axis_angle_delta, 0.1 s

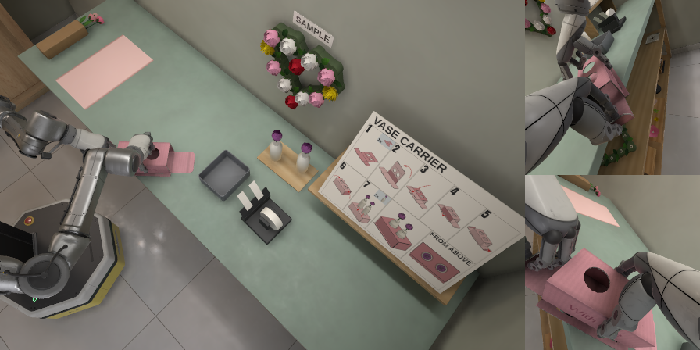R 651 13 845, 2 5 -100, 35 94 6, 89, tips 10 -2 134, 25 103 136, 7 102 135, -11 46 60. L 512 58 821, 3 -1 -100, -94 35 -3, 4, tips 16 -37 134, 23 -55 133, 7 -60 133, -11 -58 131. Base. Camera 858 -641 1930, 13 38 -91, 95 -32 0

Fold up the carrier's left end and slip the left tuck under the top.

right position: -0.2 0.1 -0.1; rotation: -0.73 0.67 -0.13 0.1; gripper: 7.4; thumb: -0.3 1.9 0.1; index: 0.0 -0.9 0.1; middle: -0.1 -0.9 0.0; ring: 0.0 -0.1 0.1
left position: -0.2 0.1 0.2; rotation: -0.33 -0.94 0.00 3.4; gripper: 0.4; thumb: 0.0 -0.3 -0.1; index: 0.1 -0.9 0.2; middle: 0.0 -0.5 0.1; ring: 0.0 -0.7 0.0
base: 0.0 0.0 0.0
